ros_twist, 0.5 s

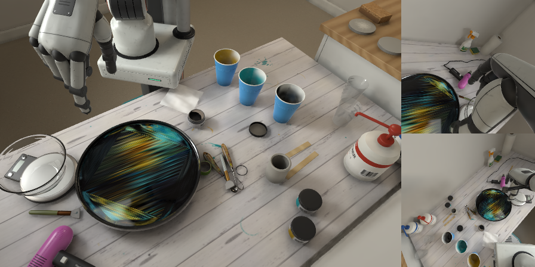R 515 116 343, -1 -1 -100, 100 -4 -1, 69, tips 22 4 177, 22 126 178, 9 62 105, -14 57 94, -30 56 85. Camera 892 400 745, -59 -10 -80, -20 98 2

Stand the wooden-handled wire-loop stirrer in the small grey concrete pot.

twist: {linear: {x: -0.076, y: 0.162, z: -0.104}, angular: {x: -0.04, y: 0.09, z: -0.33}}
gripper: {position: 0.038}
thumb: {thumb_x: 0.000, thumb_y: 0.034, thumb_z: -0.014}
index: {index_x: 0.002, index_y: -0.040, index_z: -0.043}
middle: {middle_x: 0.000, middle_y: 0.000, middle_z: 0.000}
ring: {ring_x: 0.000, ring_y: 0.000, ring_z: 0.000}
little: {little_x: 0.000, little_y: 0.000, little_z: 0.000}
